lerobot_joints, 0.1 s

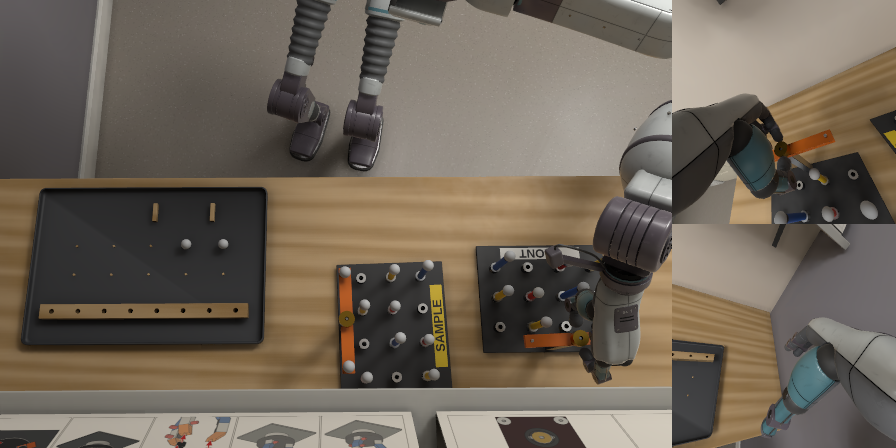R joints 118 64 -42 100 -113 103 -146, 734 -474 317, 0 0 -100, 98 -20 0, 119, tips 21 -14 152, 30 130 154, 6 130 155. L joints 140 89 -88 111 68 -82 52, 654 589 150, -1 -2 -100, -87 -50 2, 17, tips 24 -32 133, 25 -84 135, 9 -54 93. Torso joints 291. Camera 854 236 1154, -26 -7 -96, -29 96 0
{"right_j1.pos": 118.0, "right_j2.pos": 64.4, "right_j3.pos": -41.7, "right_j4.pos": 99.6, "right_j5.pos": -112.8, "right_j6.pos": 102.6, "right_j7.pos": -145.9, "right_grip.pos": 100, "right_thumb_x.pos": 21.3, "right_thumb_y.pos": -13.6, "right_thumb_z.pos": 151.9, "right_index_x.pos": 29.9, "right_index_y.pos": 129.6, "right_index_z.pos": 153.6, "right_middle_x.pos": 5.7, "right_middle_y.pos": 130.3, "right_middle_z.pos": 154.5, "left_j1.pos": 139.8, "left_j2.pos": 88.9, "left_j3.pos": -88.3, "left_j4.pos": 111.3, "left_j5.pos": 68.3, "left_j6.pos": -81.8, "left_j7.pos": 51.5, "left_grip.pos": 14, "left_thumb_x.pos": 24.1, "left_thumb_y.pos": -32.1, "left_thumb_z.pos": 132.8, "left_index_x.pos": 25.4, "left_index_y.pos": -84.2, "left_index_z.pos": 135.3, "left_middle_x.pos": 8.9, "left_middle_y.pos": -54.0, "left_middle_z.pos": 92.6, "t1.pos": 291.0}

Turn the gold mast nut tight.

{"right_j1.pos": 118.0, "right_j2.pos": 64.4, "right_j3.pos": -41.7, "right_j4.pos": 99.6, "right_j5.pos": -112.8, "right_j6.pos": 102.5, "right_j7.pos": -145.9, "right_grip.pos": 100, "right_thumb_x.pos": 21.2, "right_thumb_y.pos": -13.5, "right_thumb_z.pos": 151.9, "right_index_x.pos": 30.0, "right_index_y.pos": 129.5, "right_index_z.pos": 153.6, "right_middle_x.pos": 5.7, "right_middle_y.pos": 130.2, "right_middle_z.pos": 154.5, "left_j1.pos": 145.9, "left_j2.pos": 83.5, "left_j3.pos": -95.8, "left_j4.pos": 111.9, "left_j5.pos": 61.0, "left_j6.pos": -98.1, "left_j7.pos": 79.5, "left_grip.pos": 9, "left_thumb_x.pos": 24.1, "left_thumb_y.pos": -37.1, "left_thumb_z.pos": 132.8, "left_index_x.pos": 26.4, "left_index_y.pos": -79.2, "left_index_z.pos": 135.3, "left_middle_x.pos": 8.9, "left_middle_y.pos": -54.1, "left_middle_z.pos": 92.8, "t1.pos": 291.1}
